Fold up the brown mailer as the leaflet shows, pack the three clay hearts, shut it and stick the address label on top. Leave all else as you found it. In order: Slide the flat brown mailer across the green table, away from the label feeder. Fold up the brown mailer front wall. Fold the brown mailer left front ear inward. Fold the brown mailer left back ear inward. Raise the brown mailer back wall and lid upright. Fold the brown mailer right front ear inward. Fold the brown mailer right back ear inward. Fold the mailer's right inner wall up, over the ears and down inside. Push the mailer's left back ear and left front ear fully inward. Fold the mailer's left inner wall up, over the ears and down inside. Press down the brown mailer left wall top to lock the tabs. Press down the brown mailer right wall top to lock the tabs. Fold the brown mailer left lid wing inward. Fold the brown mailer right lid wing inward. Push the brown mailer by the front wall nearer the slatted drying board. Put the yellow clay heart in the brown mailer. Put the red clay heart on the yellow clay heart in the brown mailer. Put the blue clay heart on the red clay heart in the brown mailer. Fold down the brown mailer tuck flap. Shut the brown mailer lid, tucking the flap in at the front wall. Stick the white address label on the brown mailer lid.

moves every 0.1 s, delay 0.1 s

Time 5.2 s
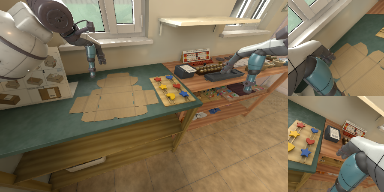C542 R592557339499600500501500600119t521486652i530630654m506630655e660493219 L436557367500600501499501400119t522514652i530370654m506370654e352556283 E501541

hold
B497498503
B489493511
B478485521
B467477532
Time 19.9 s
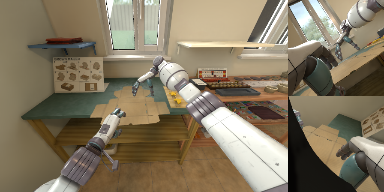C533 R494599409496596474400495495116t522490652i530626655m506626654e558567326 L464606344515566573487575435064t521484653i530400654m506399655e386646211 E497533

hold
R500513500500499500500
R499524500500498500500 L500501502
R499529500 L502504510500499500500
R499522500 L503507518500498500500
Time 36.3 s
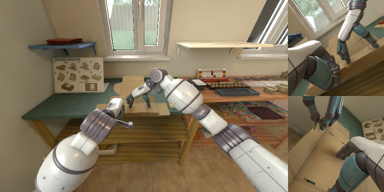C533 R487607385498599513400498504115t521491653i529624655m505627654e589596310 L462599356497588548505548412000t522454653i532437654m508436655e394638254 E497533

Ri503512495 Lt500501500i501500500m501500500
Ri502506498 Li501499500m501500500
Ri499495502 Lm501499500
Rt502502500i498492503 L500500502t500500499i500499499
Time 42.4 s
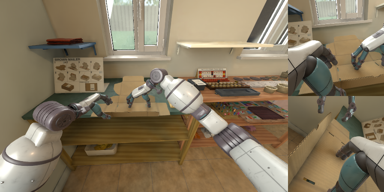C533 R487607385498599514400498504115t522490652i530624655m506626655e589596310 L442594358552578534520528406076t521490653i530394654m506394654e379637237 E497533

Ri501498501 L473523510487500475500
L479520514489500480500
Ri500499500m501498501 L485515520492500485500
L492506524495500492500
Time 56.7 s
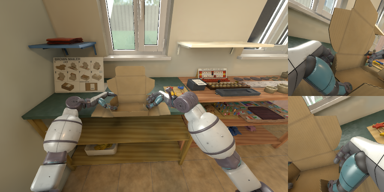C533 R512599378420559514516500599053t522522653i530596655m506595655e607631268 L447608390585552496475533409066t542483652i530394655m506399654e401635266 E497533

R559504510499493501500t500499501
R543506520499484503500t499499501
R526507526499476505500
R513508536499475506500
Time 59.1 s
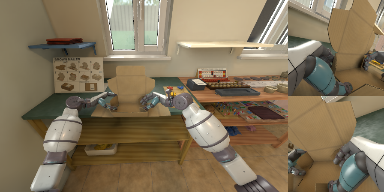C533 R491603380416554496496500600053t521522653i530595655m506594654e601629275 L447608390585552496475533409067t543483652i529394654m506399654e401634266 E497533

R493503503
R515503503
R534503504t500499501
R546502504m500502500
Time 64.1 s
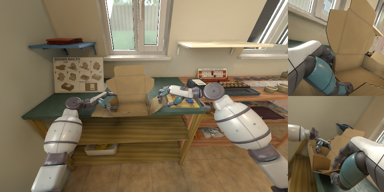C533 R522586367449584521422445532027t522536653i530582654m506584654e624611275 L447608390585552498475538411066t544483652i529396655m506399654e402635265 E497533

R463476503496500490500
R460481502497500492500
R458487502497500494500t501501500
R464493501498500496500t501504499
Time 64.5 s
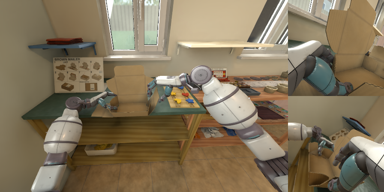C533 R507577367462591516415459534044t520522654i530586655m506586654e615602291 L447608390585553498475538411066t544484652i529396655m506399654e402635265 E497533

R498503501500500501500t501505499
R535512502503500506500t501506499
R556523502504500511500t501506499
R557528502505500513500
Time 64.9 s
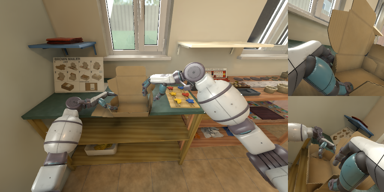C533 R510578367460590517417456534040t521526653i530586655m506586654e620606283 L447608390585553498475538411066t544484652i529396655m506399654e402635265 E497533

R555524504504500511500t501504500
R556514507503500507500t500502500
R557503511501500504500t500500501
R554501513501499502500t500499500
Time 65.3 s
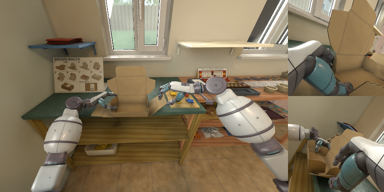C533 R532585369448582522424443531035t522531653i530586655m506586654e630611268 L447608390585553498475538411066t544484652i529396655m506399654e402635265 E497533

R538519515506495503500
R518539514510493505500
R505535510507495504500
R501515506503498501500
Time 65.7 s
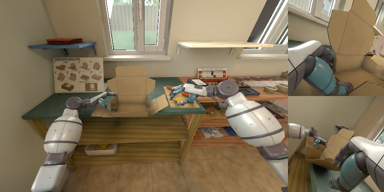C533 R545594374441576526426436520036t522530653i530586655m506586654e626618263 L447608390585553498475538411066t545484652i529396655m506399654e402635265 E497533

L503512500
hold
R499502501
R491506500
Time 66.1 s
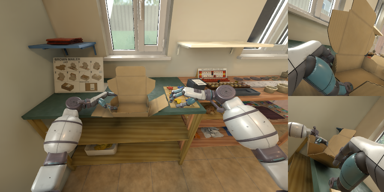C533 R545594375441576527425436519036t522530653i530586655m506586654e626618264 L447608390585553498475538411066t544483652i529396655m506399654e402635265 E497533

R483510499
R478512499e495505499
R477510499500500501500
R477499501502498506500
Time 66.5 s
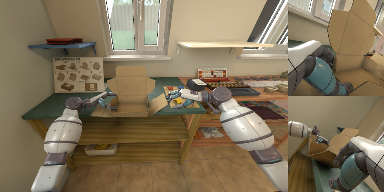C533 R539598374441576526425436519036t522530653i530586655m506586654e624620264 L447608390585553498475538411066t544483652i529396655m506399654e402635265 E497533

R476488503505494511500
R475482504505492511500
R472482504504492508500
R471483504503493503500
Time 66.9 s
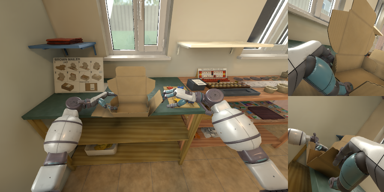C533 R528592374430567525433426509036t522530653i530586655m506586654e614625269 L447608390585553498475538411066t544483652i529396655m506399654e402635265 E497533

R469487503502493500500m500501500
R467490503501493499500
R467493504501493499500
R469498504501492498500
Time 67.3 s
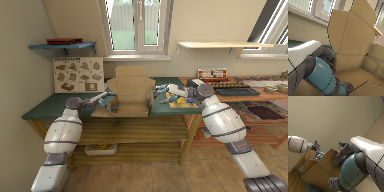C533 R515586375427565520433425500036t522530653i530586655m506586654e606623279 L447608390585553498475538411066t544483652i529396655m506399654e402635265 E497533

R474503504502491498500i500501500
R479509505502491498500
R481513504502491497500
R484514503501495490500i500503500
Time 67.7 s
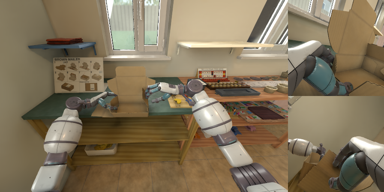C533 R505587376427567513432427490036t522530653i530584654m506587654e598621286 L447608390585553498475538411066t544483652i529396655m506399654e402635265 E497533

R487513502501500483500i500504500e510479514
R490511500500503478500
R492510500499504477500i501504501
R493510501499503484500
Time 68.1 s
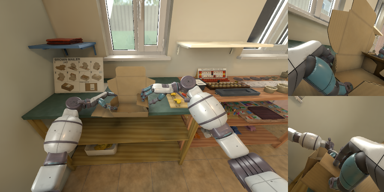C533 R501591376447584513415448489037t522530653i529586654m506587654e602611293 L447608390585553498475538411066t544483652i529396655m506399654e401635266 E497533

Ri501502502
R498509502
hold
hold
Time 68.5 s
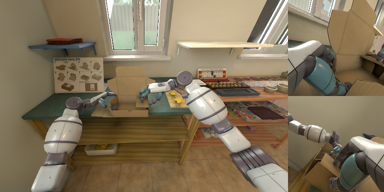C533 R500592376452587513412453490038t522530653i530588655m506587654e603609294 L447608390585553498475538411066t544483652i529396655m506399654e402635265 E497533

Ri501499500 L505504501499496501500
L507496502494493501500
Ri500499500 L503493505493493500500
L495493507495495499500
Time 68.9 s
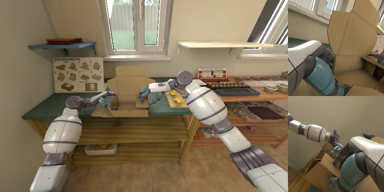C533 R500592375452587513413453490037t522530653i530588655m506587654e603609294 L448606390585553499480530407070t532489653i529398655m506399654e400635265 E497533

Ri500498500 L482495506496497497500t491500500i500502500
L473496502496498495500t496499500i500496500m500497500
Ri500497499 L467498498495497492500t499501500i500493500m500495500e494501495
Ri500497499 L465499493492496490500e494504490
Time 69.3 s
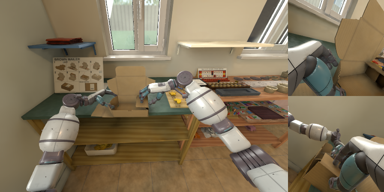C533 R500592375452587513413453490037t522530653i530588655m506587654e603609294 L439603391588547499486524404072t522489653i530397655m506396654e398633264 E497533

Ri500497499 L465501487489495486500
Ri499496500 L467501482486494483500
L476504477484494480500
Ri499496500 L485504475485494481500
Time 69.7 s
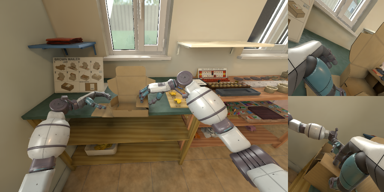C533 R500592375452587513413453490037t522530653i530588655m506587654e603609294 L427602385596529500497510401076t521490653i530394655m506394654e396638255 E497533

Ri500495499 L494504483490497487500
L499501494496499495500
Ri500494499
L500502501
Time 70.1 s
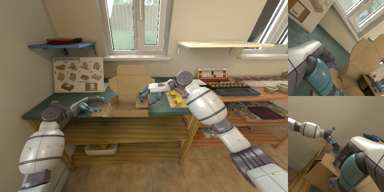C533 R500592375452587513412453490038t522530653i530588655m506587654e603609294 L425602379599514502502499400076t521490653i530394655m506394654e397641250 E497533

Ri500493499
hold
L501500500
Ri500492499 L501499499
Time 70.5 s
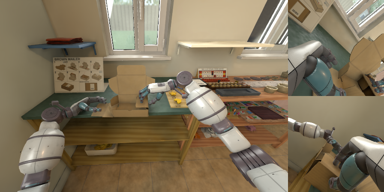C533 R500592375452587513412453490037t522530653i530588655m506587654e603609294 L424602379599514502502499400076t521490653i530394655m506394654e397641250 E497533

L501499499
hold
Ri500492498
Ri500491498
hold
Lt500505500i500494499m500498500
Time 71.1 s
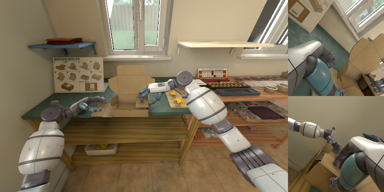C533 R500592375452587513412453490037t522530653i530587655m506587654e603609294 L425602378599514502502499400076t521490653i530394655m506394654e397642249 E497533

Lt500521499i500477494m499485498
Ri500491498 Lt500539490i500461486m499470492
Lt499542483i500462483m500460485
Ri500490498 Lt499531481i500471483m500466483
